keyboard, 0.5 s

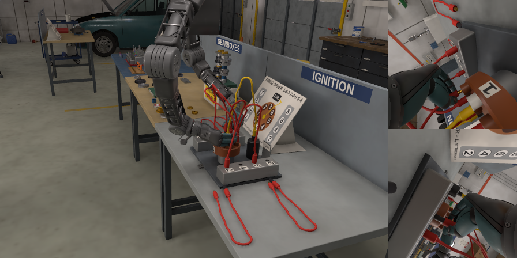R 166 586 1416, -65 12 -75, 76 4 -65, 13, tips 14 33 125, 21 60 126, 4 61 125, -13 57 123. L 165 559 1224, 88 17 45, -44 -9 89, 10, tips 13 -36 124, 20 -60 126, 4 -61 125, -13 -57 122. Base. Camera 1500, 1 39 92, 100 -2 0

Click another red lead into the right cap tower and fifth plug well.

R> r11 x13 thumb 0 -1 1 middle -1 -1 -1 L> d1 r11 x10
